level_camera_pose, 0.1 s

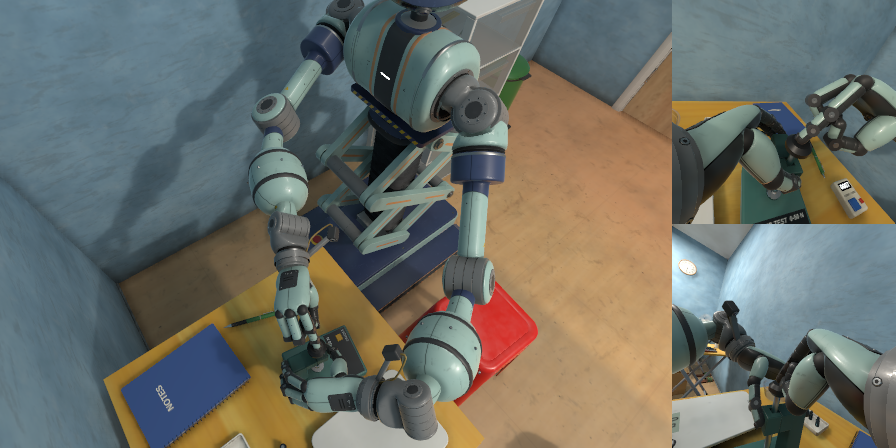R -13 653 187, 33 65 -69, -20 -66 -72, 0, tips 21 44 80, 17 48 125, 6 44 75, -10 40 66. L -23 710 176, -33 64 69, 90 0 43, 67, tips 15 -10 125, 21 -92 125, 4 -92 125, -12 -92 122. Camera 828, 3 83 56, 100 -3 0
R497663297533565431480434428000t500500500i500500500m500500500r500500500 L494678294467564569590500543067t500500500i500500500m500500500r500500500

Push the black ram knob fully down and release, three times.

R497669297533565431480434428000t501501500i500499500m500499500 L494678294467564569590500543052t501480498i500513500m500506500r500503500
